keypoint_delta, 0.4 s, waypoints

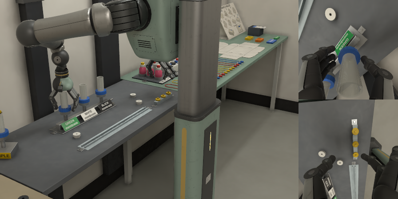R 40 667 1989, 1 100 -1, 84 -2 -55, 66, tips 0 -43 145, 23 103 129, 0 41 146, -23 102 129. L -398 701 1654, 0 100 -1, -100 0 1, 66, tips 0 43 145, 23 -41 147, 0 -42 147, -23 -40 147. Base. Camera 806, 0 38 93, 100 1 0

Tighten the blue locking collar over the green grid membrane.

R500500500504500498496500503t500501500i500500500m500500500r500500500 L500499501533500437467500562t500500500i500500500m500500500r500500500 B500500500
